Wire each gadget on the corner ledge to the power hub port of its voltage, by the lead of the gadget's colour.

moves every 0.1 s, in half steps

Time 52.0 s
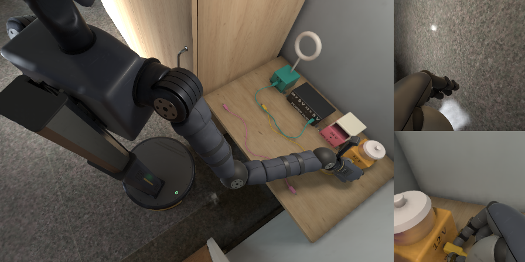C566 R650691298556569545563500422001t515536624i516559625m507545563r490543556l478542551e528662282 L380753384462577449542466416096t515512623i521394624m504394625r487393622l472396602e344670356

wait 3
R510502512
R512502514
hold
R514502516
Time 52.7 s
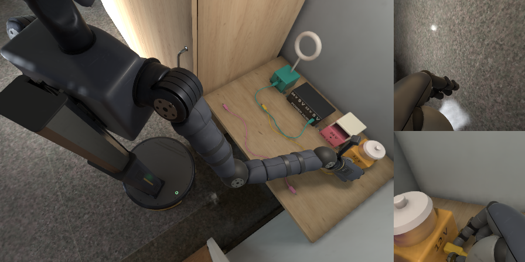C566 R651691298556569545562500422001t515536624i516559625m507545563r490543556l478542551e529662283 L380753384462577449543466416096t515512623i521394624m504394625r487393622l472396602e344670356

hold
Rt503523490
hold
hold
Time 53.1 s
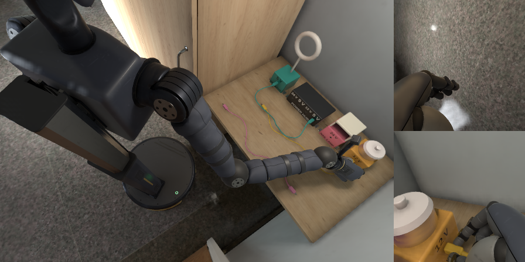C566 R651691298556569545562500422001t514536623i516559625m507545563r490543556l478542551e529662283 L380753384462577449542466416096t515512623i521394624m504394625r487393622l472396602e344670356

R508504512
R506502508t504525490i505475489
R504502504
R500502500
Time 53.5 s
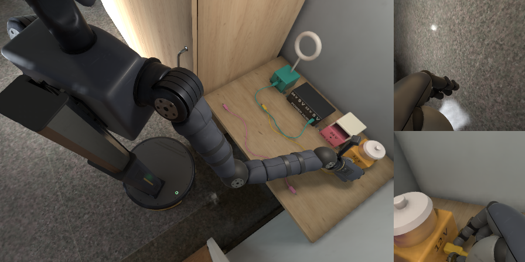C566 R651691298556569545562500422001t515536624i516559625m507545563r490543556l478542551e529662282 L380753384462577449543465416096t515512623i521394624m504394625r487393622l472396602e344670356

R498502498
R496500496t503524490i505476489
Rt502523491i504476490
R498500496t501520492i504479491
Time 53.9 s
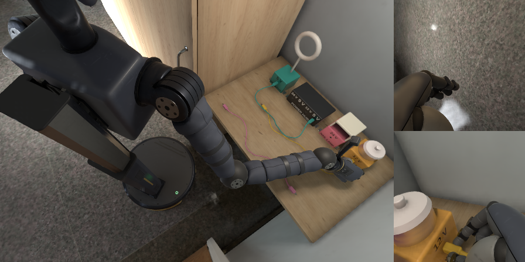C566 R651691298556569545563500422001t515536624i516559625m507545563r490543556l478542551e528662282 L380753384462577449543465416096t515512623i521394624m504394625r487393622l472396602e344670356

Rt502522491i504477490
Rt500521491i502478490
R498500498t500516494i502483494 L500500500
Rt501506498i502494498
R498500498t501499500i501501500
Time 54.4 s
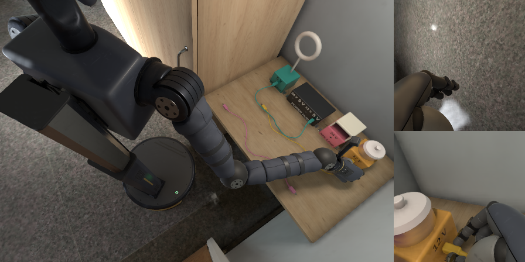C566 R651691297556569546563500422002t516535624i516560625m507545563r490543556l478542551e528662282 L380753384462577449543465416096t515512623i521394624m504394625r487393622l472396602e344670356

R498500500t501498500i501502500
Rt500497500i501503500
Rt499497500i500504500
Rt499494500i499505500m500499505r500498503l501498502
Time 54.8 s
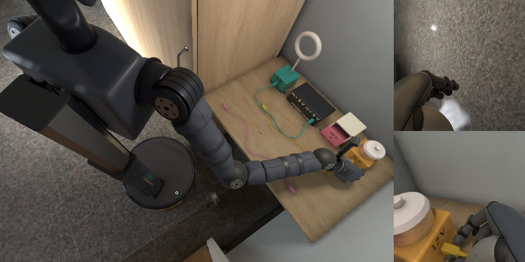C566 R650691297556569545563500422008t516531624i517564625m507545563r490543556l478542551e528662282 L380753384462577449543465416096t515512623i521394624m504394625r487393622l472396602e344670356

Rt499495500m500498507r500499503l500499503
Ri499502500m500499507r500498506l501498505
R500500502t499499500i499500500m500500506r500499504l500499504
Rm500500502
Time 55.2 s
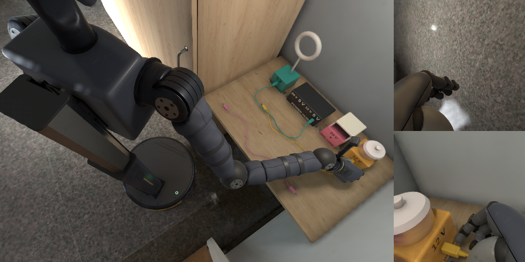C566 R650691297556569545563500422013t515527624i516567625m507543572r490541562l478540556e528662282 L380753384462577449543465416096t515512623i521394624m504394625r487393622l472396602e344670356

R500500498m499500502r500500502l500500502
R498498496m499500502r500500502
R490488492500498500500r500500502l501500502e494492480
R480476488500494502500m500501501r500500502
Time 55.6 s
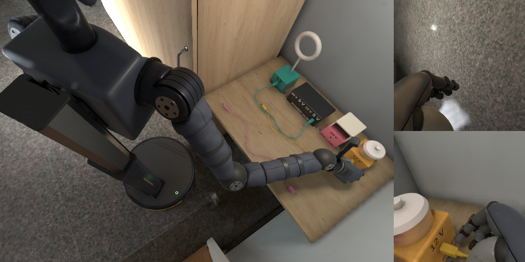C566 R649689296556569546564500423013t515527624i515567625m506543574r490541564l479539558e527662280 L380753384462577449543465416096t515512623i521394624m504394625r487393622l472396602e344670356

R462468493500486506500
R444466509500476512500l500500501
R433478539498464520500r500499501
R431492565497456526500
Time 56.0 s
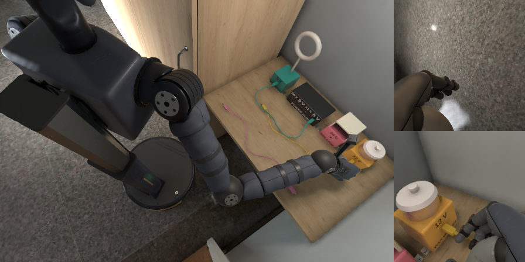C566 R638684299541574554575506434013t515527624i515567625m506544574r490541566l479539559e522657268 L380753384462577449543465416096t515512623i521394624m504394625r487393622l472396602e344670356

R430502580495452526500
R430504586493450524500e509460466
R426502590492448520500
R420504592494448514500
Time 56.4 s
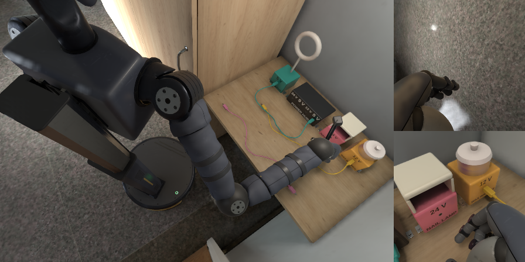C566 R621685318507581558592518465013t515527624i515567625m506544574r490540566l479539560e523649261 L380753384462577449543465416096t515512623i521394624m504394625r487393622l472396602e344670356

R418504592496448506500
R418504594500448498500
R416504594508448492500e490500494
R416506590514450488500
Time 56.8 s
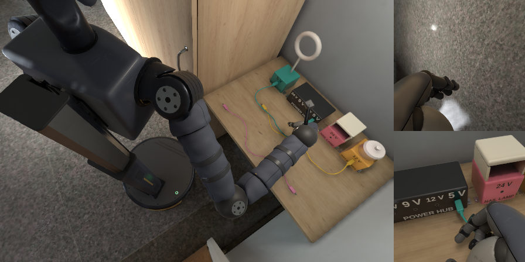C566 R600686341483581557598516507013t515527624i515567625m506544574r490540566l479539560e522648260 L380753384462577449543465416096t515512623i521394624m504394625r487393622l472396602e344670356

R420508588520452488500
R426510584522454488500
R441520569522460488500
R459532553518466492500 L500500500
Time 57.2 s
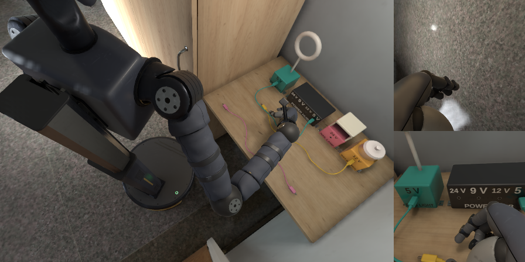C566 R584689357471574560592504539013t515527624i515567625m506544574r490540566l479539560e519651261 L380753384462577449543465416096t515512623i521394624m504394625r487393622l472396602e344670356

R477534535512476496500
R490530518508484498500
R496518508
hold
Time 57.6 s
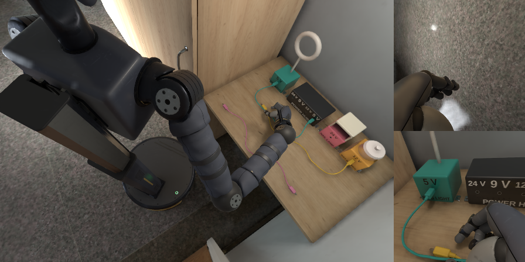C566 R582694361466572561587500549013t515527624i515567625m506544574r490540566l479539560e520654264 L380753384462577449543465416096t515512623i521394624m504394625r487393622l472396602e344670356

R500498500500500500500
hold
R500500502
R498500514
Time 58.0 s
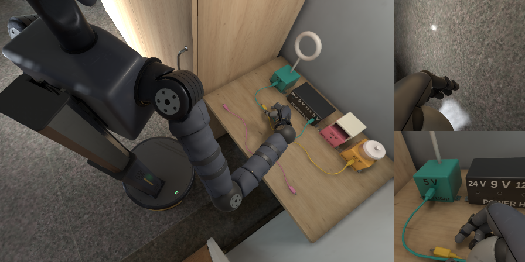C566 R582694361466572561587500549013t515527624i515567625m506544574r490540566l479539560e520654264 L380753384462577449543465416096t515512623i521394624m504394625r487393622l472396602e344670356

R495500528
R493502544
R491506552
R489510548
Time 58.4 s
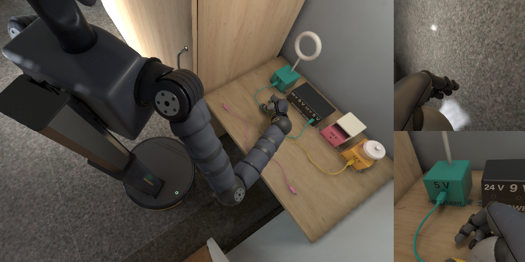C566 R580695371466572561587500549013t515527624i515567625m506544574r490540566l479539560e523656269 L380753384462577449543465416096t515512623i521394624m504394625r487393622l472396602e344670356

R489516540
R491518526
R492518514
R492514504
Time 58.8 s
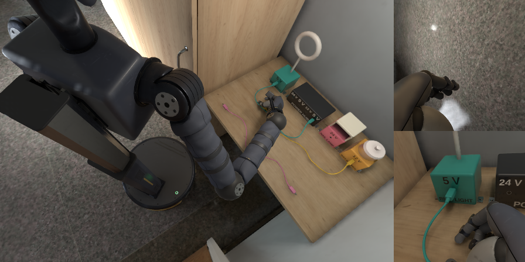C566 R578699376466572561587500549013t515527624i515567625m506544574r490540566l479539560e523659273 L380753384462577449543465416096t515512623i521394624m504394625r487393622l472396602e344670356

R494506496
R490502486
R490500478
R493500474t499499500
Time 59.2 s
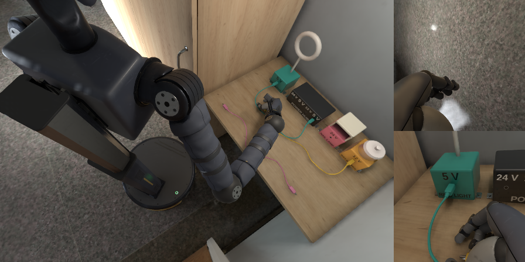C566 R577699374466572561587500549012t515528624i515567625m506544574r490540566l479539560e521659270 L380753384462577449543465416096t515512623i521394624m504394625r487393622l472396602e344670356

R501500474
R509500476
R513502476
R516502478
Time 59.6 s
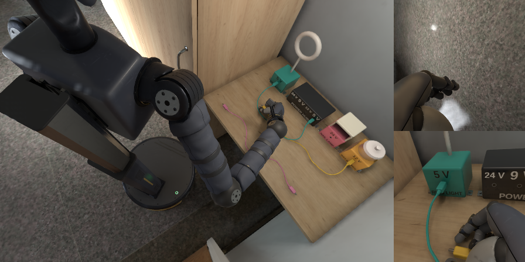C566 R578699368466572561587500549013t516527624i515567625m506544574r490540566l479539560e520657268 L380753384462577449543465416096t515512623i521394624m504394625r487393622l472396602e344670356

R516502484t499498501
R508502492
hold
R500502498t498499500
Ri499500500
Rt497499500
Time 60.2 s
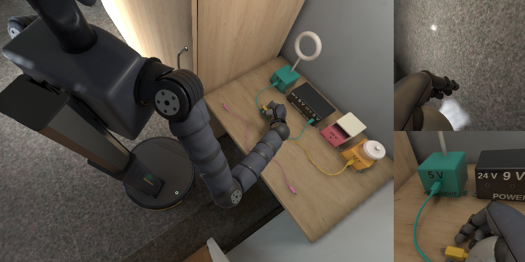C566 R580699366466572561587500549014t516527625i515567625m506544574r490540566l479539560e520656267 L380753384462577449543465416096t515512623i521394624m504394625r487393622l472396602e344670356

R502502494
R504502490
R504504490
hold
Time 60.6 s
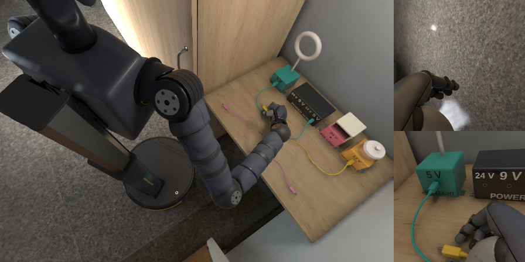C566 R580699365466572561587500549014t516526625i515567625m506544574r490540566l479539560e520656266 L380753384462577449543465416096t515512623i521394624m504394625r487393622l472396602e344670356

Rt497500499
hold
Rt498505499i500496500
Rt499510500
Ri501495500
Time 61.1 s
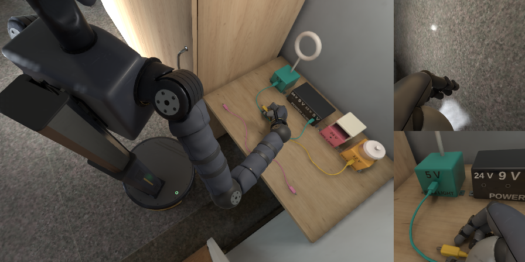C566 R581699364466572561587500549007t516532624i515564626m506544574r490540566l479539560e520656266 L380753384462577449543465416096t515512623i521394624m504394625r487393622l472396602e344670356

Rt500503500i501494500
R498502502t499503500
Rt499501500i500498500
Rt500508498i501492497m500500499r500500499l500500499
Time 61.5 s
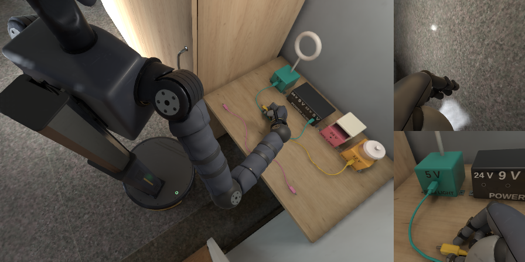C566 R581699364466572561587500549003t516534625i516561626m506544574r490540566l479539560e520656266 L380753384462577449543465416096t515512623i521394624m504394625r487393622l472396602e344670356

Rt500516495i502484495m500500497r500500497l500500497
Rt501520493i503481493l501500497
R500502502m500500497r500500497
Rm500500497r500500497l501501498
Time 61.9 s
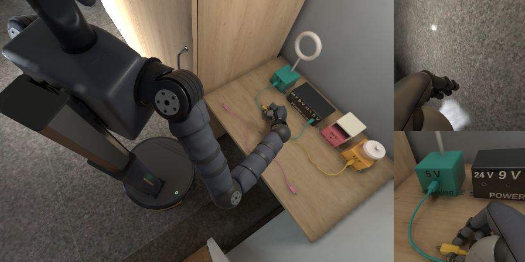C566 R580699364466572561587500549001t517536624i517559626m506544571r490540563l479539557e520656266 L380753384462577449543465416096t515512623i521394624m504394625r487393622l472396602e344670356

Rt500517494i502483494m500500497r500500497l500500498
Rt500516494i501484494m500500497r500500497l500500498
Rt500515495i501485495m500500497r500500497l500500498
Ri502486495m500500497l500501498
Rt500514496i502487496m500500497r500501498l500501498
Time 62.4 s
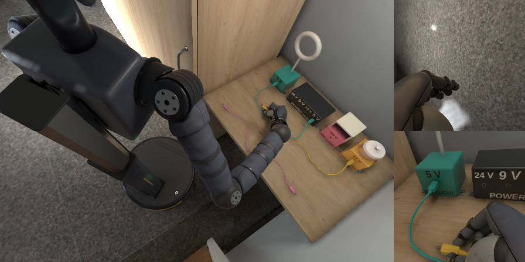C566 R580699364466572561587500549001t516535624i516559626m506544567r490540559l479540553e520656266 L380753384462577449543465416096t515512623i521394624m504394625r487393622l472396602e344670356

Rt500513496i502488496m500500497l500501498
Rm500501498r500501499
Rt500511497i502489497r499501499l500501499
R500500500t500510497i502491497r499501499
R500488500500504500500i501491497r500502499
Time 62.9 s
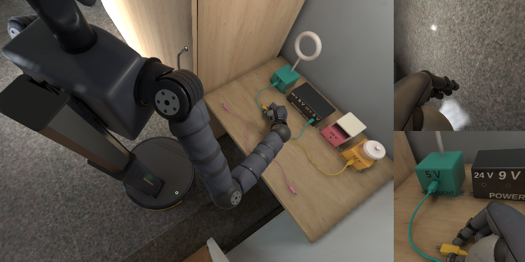C566 R580699364466572561587500549002t516535625i516560626m506545563r490541557l478542551e520656266 L380753384462577449543465416096t515512623i521394624m504394625r487393622l472396602e344670356

R500474500500512500500t500507498i501493498m500500501l500500501
R504462496500524500500t500506498i501494498m500499502r500500502l501499502
R510460488500536500500i501494498m500499503
R518472482500544500500m500499503r500499503l501499502
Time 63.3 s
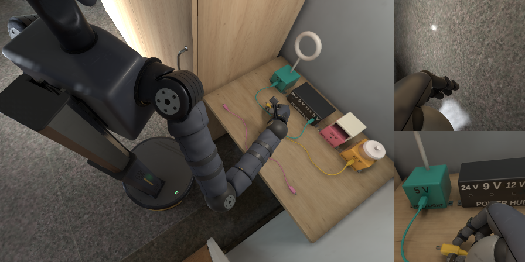C566 R583691362480572566596500529002t515535625i516560626m506544566r490542558l479541553e516656264 L380753384462577449543465416096t515512623i521394624m504394625r487393622l472396602e344670356

R524486479500550500500
R528494479500552500500t500508498i501492498
R528498477500552500500t500510497i501489497m500500499r500501499l500500499
R526498477500552498500t501512497i502488497m500501498r499501498l500501498
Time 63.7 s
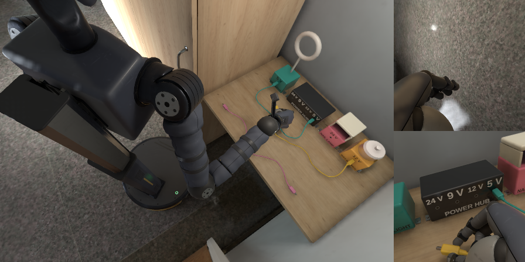C566 R589690357506572569600500490001t515536624i516560626m506544566r490542559l479541553e501669274 L380753384462577449543466416096t515512623i521394624m504394625r487393622l472396602e344670356

R526498479498552500500i502487496m500501497r499501497
R526500481498552500500l500501498e470538575
R528500481500552500500t501510497i501490497m500500498e487524556
R528500481500552500500t501508497i501492497e501516548
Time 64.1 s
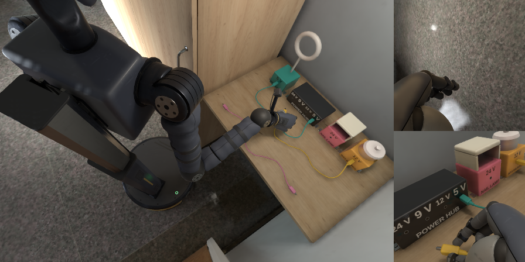C566 R595690353529572563590500457002t515536625i516560626m506545564r490543557l478542551e494678290 L380753385462577449543465416096t515512623i521394624m504394625r487393622l472396602e344670356

R528498481498552500500t501506498i501494498m500500501r500500501l501499501e513512546
R532498483498552500500i501495498m500499503r500499502l501499502e525510543
R536500487500550498500i501494498m500499504r500499503l501499503e539506541
R540502499500546498500t501509497i501491497m500500502e549502547
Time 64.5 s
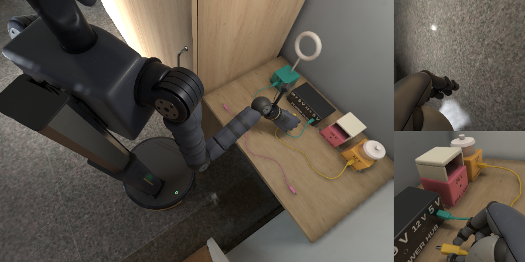C566 R604690349553572545564500423002t515535625i516560626m507544567r490542559l479541554e499680299 L380753384462577449543465416096t515512623i521394624m504394625r487393622l472396602e344670356

R544504509500540500500t501509498m500501500r500501500l501500500e547502563
R540504513498526500500t501511497i501488497m500501498r500501498l500501499
R528506515498512500500t501507498i501492498l500501498
R514502510500506500500r500500499l500500499
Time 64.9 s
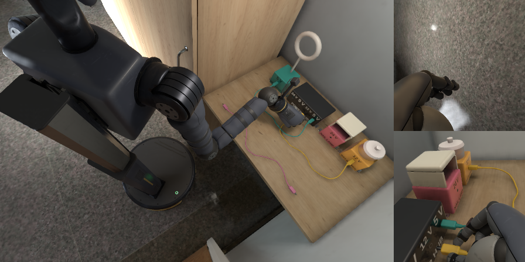C566 R612691351560572535550500413002t515535625i515560626m507545565r490542558l478541552e507680310 L380753385462577449543465416096t515512623i521394624m504394625r487393622l472396602e344670356

Rt500506498i501493498m500500501r500499501l500499501
Rm500499502
Ri501494498r500499502
Rm500500502l501500501
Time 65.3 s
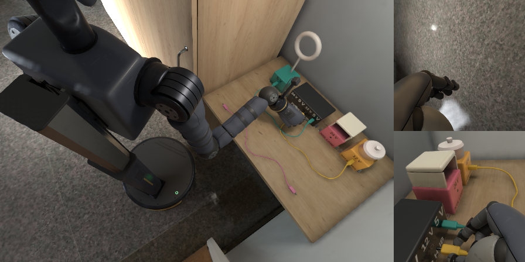C566 R612691351561572534549500413002t515535625i516560626m507544567r490541560l478540554e507680311 L380753384462577449543465416096t515512623i521394624m504394625r487393622l472396602e344670356

R504500502498504504500
R506500506496508506500
R508498506498508504500
R506498506
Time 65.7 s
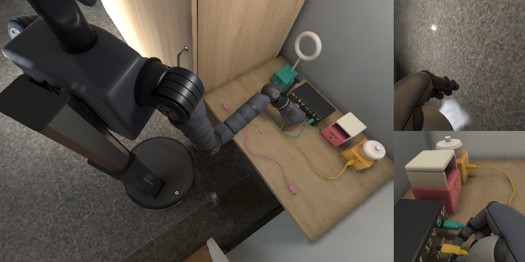C566 R614691352560574531545500411002t515535624i516560626m507544568r490541560l479540554e510679315 L380753384462577449543465416096t515512623i521394624m504394625r487393622l472396602e344670356

R504500502t501507498i501493498
R504498502
R506498502
R506500504m500500499
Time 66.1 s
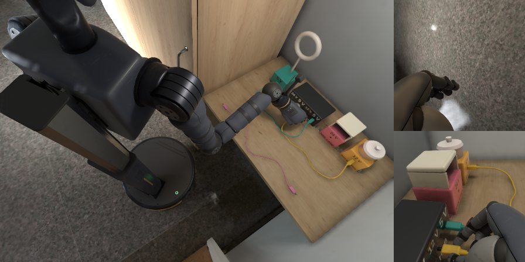C566 R614690352560574531545500411002t514536624i516560626m507544568r490541560l479540554e511679316 L380753384462577449543465416096t515512623i521394624m504394625r487393622l472396602e344670356

hold
Rt502508498i501491497r500501499
Rt503509498i502490497m500500499r500501498l500500499
Rt503510497i502489497m500500498l500501498
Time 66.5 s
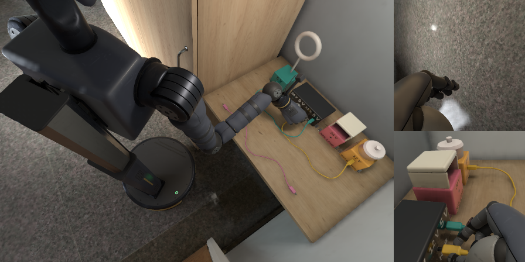C566 R615690353560574530545500411001t514536624i516560626m507544567r490542559l479540554e511679316 L380753384462577449543465416096t515512623i521394624m504394625r487393622l472396602e344670356

Rt503513496i502487496m500500497r500501497
R504502504i502486496l500501498
Ri502487496m500501498
R506502506t503511497i502488496
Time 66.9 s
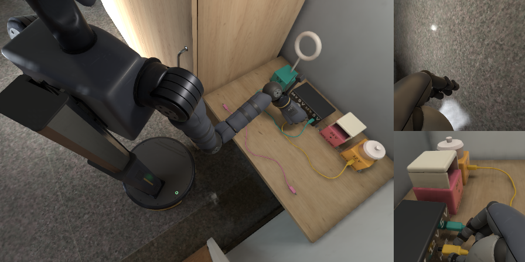C566 R615690353560574530545500411001t514536624i515560626m507545564r490543557l478542551e511679316 L380753384462577449543465416096t515512623i521394624m504394625r487393622l472396602e344670356

R506504508t503510497i502489496
R508504508t503509498i501490497
R508504508t504508498i502491497
R510504510t504510497i502489497
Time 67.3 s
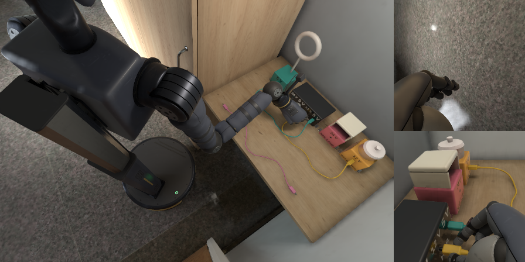C566 R615691353560574530545500411002t514536624i516560626m507545563r490543557l478542551e511679317 L380753384462577449543465416096t515512623i521394624m504394625r487393622l472396602e344670356

R510504510
R508502510
R508502510t505508498
Rt505507498i502489497
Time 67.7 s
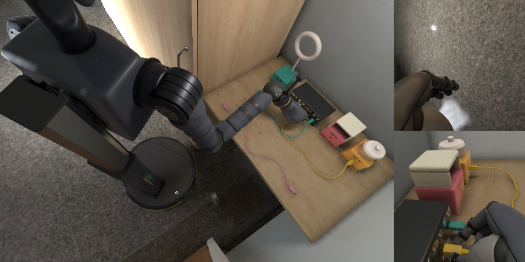C566 R616691353560574530545500411001t513537624i516561626m507545563r490543557l478542551e512679318 L380753384462577449543465416096t515512623i521394624m504394625r487393622l472396602e344670356

hold
hold
R510504510i501490497m500499501
R510504512
hold
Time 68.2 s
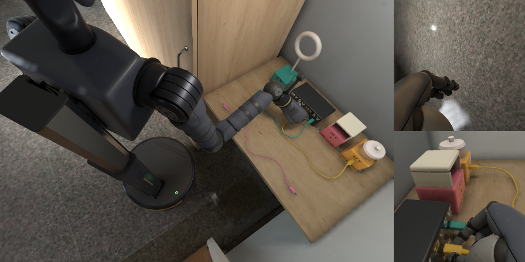C566 R616691354560574530545500411001t514537624i515561626m507545564r490543557l478542551e512679318 L380753384462577449543465416096t515512623i521394624m504394625r487393622l472396602e344670356

R510504512t505508498i502488496m500500499
R510504514t505509498i502487496
Rt505510497
R508504512t505512497i502486496
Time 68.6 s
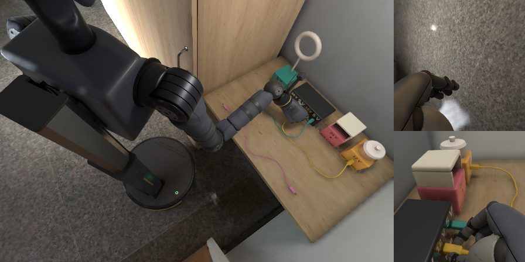C566 R616691354560574530545500411001t514537624i515561626m507545563r490543557l478542551e513679318 L380753384462577449543465416096t515512623i521394624m504394625r487393622l472396602e344670356

Rt505511497
Rr500501499
Rt505508498i502487496
Rt505506498i502489497
R504504506i501490497m500500501r500499500
R502502502t504505499r500499501l501500501
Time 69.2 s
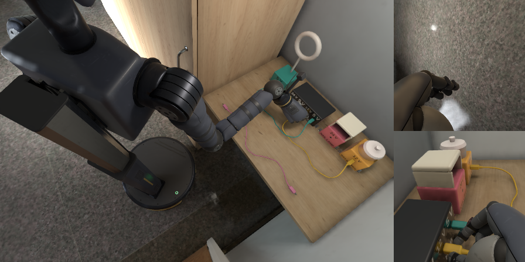C566 R616690354560574530545500411001t515537624i515561626m507545563r490543556l478542551e512679318 L380753384462577449543465416096t515512623i521394624m504394625r487393622l472396602e344670356

R500502500m500500502
R498502498t504508498i502489497m500500501
hold
R500500500m500500499
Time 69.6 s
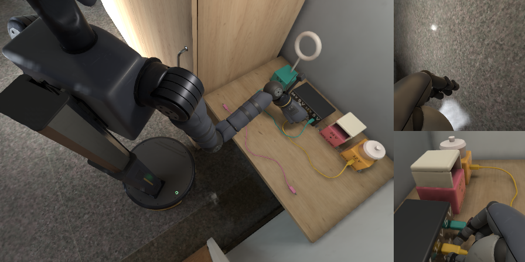C566 R616691354560574531545500411001t516536625i516560626m507544564r490543557l479542552e512679318 L380753384462577449543465416096t515512623i521394624m504394625r487393622l472396602e344670356

Rt502506498i501493498m499500500
Rt501505498m499500502r500499501l500499501
Rr500499502l500499502
Rm500500503r500499502
R498500500r500500502
Rt502507499
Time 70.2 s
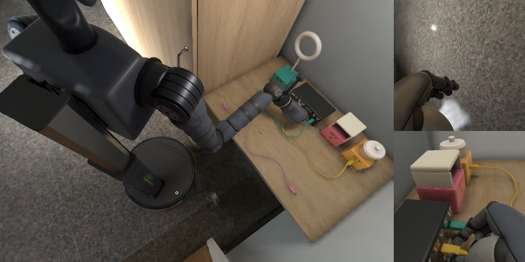C566 R616691354560574531545500411002t516535625i516560626m506544567r490542560l478541554e512679317 L380753384462577449543465416096t515512623i521394624m504394625r487393622l472396602e344670356

Ri501492498
hold
Ri500493498
Rt501504499i500495499
Rt500501500i500498500
R500500500t500499500i500501500
Rt500498500i500502500
Rt500497500i500503500
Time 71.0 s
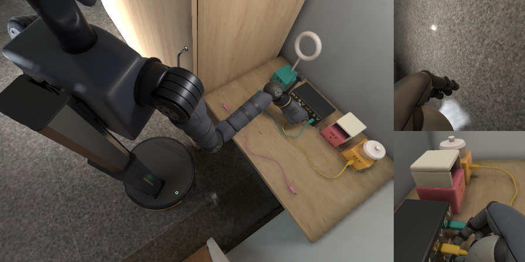C566 R616691354560574531545500411005t516534625i516562626m506544568r490542560l478541554e512679317 L380753384462577449543465416096t515512623i521394624m504394625r487393622l472396602e344670356

Rt500496500i500504500
Rt500493499i500506499m500500502r500500502l500499502
R500500500i500504499r500498503l500499504
Ri499502499m500500502r500498503
